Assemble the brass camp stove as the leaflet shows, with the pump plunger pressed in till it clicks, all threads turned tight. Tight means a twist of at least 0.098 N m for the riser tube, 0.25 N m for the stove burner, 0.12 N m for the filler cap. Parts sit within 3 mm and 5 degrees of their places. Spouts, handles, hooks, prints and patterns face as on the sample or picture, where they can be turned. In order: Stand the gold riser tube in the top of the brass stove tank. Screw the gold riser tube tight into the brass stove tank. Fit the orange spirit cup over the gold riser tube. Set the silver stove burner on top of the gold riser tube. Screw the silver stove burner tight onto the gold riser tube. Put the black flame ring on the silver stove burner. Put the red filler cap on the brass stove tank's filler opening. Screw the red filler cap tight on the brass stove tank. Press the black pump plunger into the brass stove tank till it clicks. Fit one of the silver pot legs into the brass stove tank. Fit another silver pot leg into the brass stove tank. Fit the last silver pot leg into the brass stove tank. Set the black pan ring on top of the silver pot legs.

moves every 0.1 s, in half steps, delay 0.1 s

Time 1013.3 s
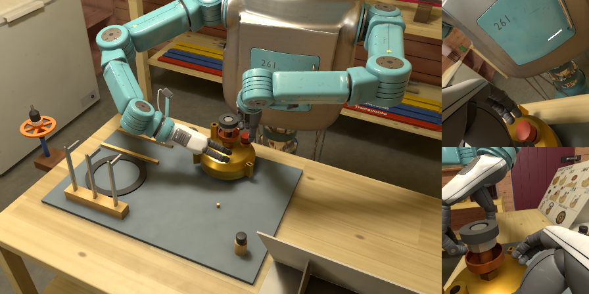C539 R499674460560566544565491424066t516507625i521587625m504587625e429633521 L520667467500600500518500402040t515480624i521426625m504426625e590616446

Re498498501 L518508498
R501516502 L522500497
Rt496500500 L524500496
Rm496503501 L521500491
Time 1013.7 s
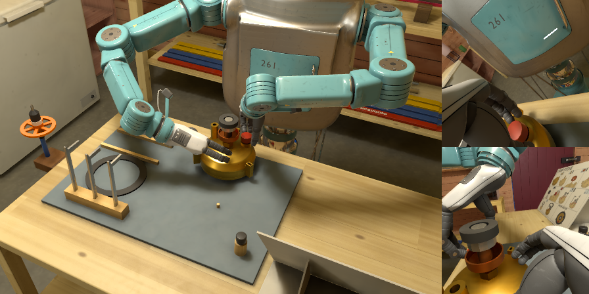C539 R499674460561566544565491424066t516506624i521587625m505587625e429632521 L524668467500600500518500402040t515480624i521426625m504424625e595615445

Rt495500500 L517502486
L514502481
L509500477m500503500
Rt495499500 L505500475m500504500
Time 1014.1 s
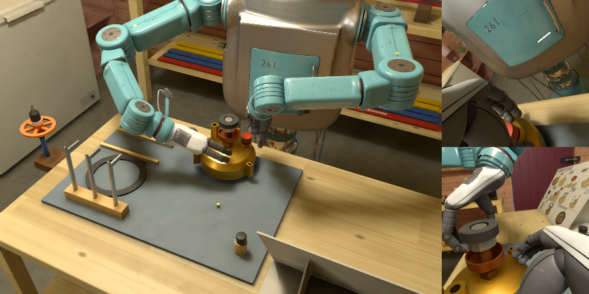C539 R499674460561566543565491424066t516507624i521587625m504587625e429632521 L527668465500600500517500402041t515480624i521426625m504423625e597615444

L500502474m500505500
L492502474
Rt494499500m496504502 L486500475
L480500480
